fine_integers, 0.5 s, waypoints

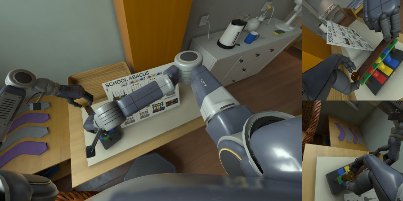R 294 179 191, 1 -1 -100, 44 90 -1, 33, tips 16 22 124, 24 71 126, 6 71 126, -10 41 58, -22 40 53. L 460 269 191, 0 0 -100, -17 98 0, 32, tips 16 -23 124, 24 -70 125, 7 -70 125, -9 -40 59, -21 -40 53. Base. Head -11 57. Camera 102 -12 690, 53 -11 -84, -20 -98 0
29394,17865,19076,6996,30523,-150,3342,1552,2240,12432,2394,7068,12556,638,7097,12565,-974,4075,5786,-2208,4020,5350,46009,26877,19067,2724,-31293,-76,3227,1637,-2269,12400,2396,-6993,12511,671,-6998,12471,-947,-4012,5919,-2102,-3962,5276,0,0,0,-1992,10012

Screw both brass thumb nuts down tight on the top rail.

29472,17948,19080,-4408,31057,6,3439,1569,2224,12440,2392,7115,12555,635,7158,12562,-973,4028,6373,-2089,3905,5928,45951,26915,18984,13714,-28225,-67,3362,1630,-2215,12383,2395,-7031,12510,669,-6958,12478,-991,-4007,6547,-2060,-3867,5823,6,-55,1,-2020,10013
